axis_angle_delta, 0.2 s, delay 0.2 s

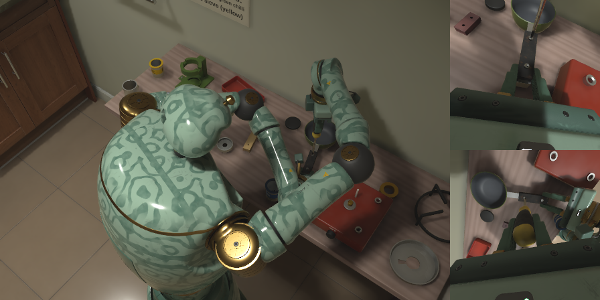R 514 3 221, 1 0 -100, -60 -80 -1, 28. L 458 -35 53, 67 44 -61, 54 -84 0, 25. Base. Camera -176 -598 1308, 31 51 -81, 83 -56 -4

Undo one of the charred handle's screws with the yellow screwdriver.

right position: 0.1 0.1 -0.4; rotation: 0.00 0.00 -1.00 37.0; gripper: 0.0
left position: 0.0 0.0 0.0; rotation: -0.37 0.59 -0.72 0.2; gripper: 0.0
base: 0.0 0.0 0.0
